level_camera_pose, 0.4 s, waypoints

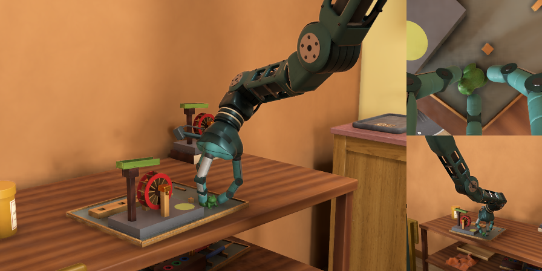R 12 381 1196, -21 98 2, 50 9 86, 35, tips 0 -26 152, 23 13 152, -22 13 152. Camera 412, 0 21 98, 100 0 0
R503595549479598502550509586035t500500500i500500500m500500500

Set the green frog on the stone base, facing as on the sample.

R503596549479598502550509586028t500505500i496498500m504498500
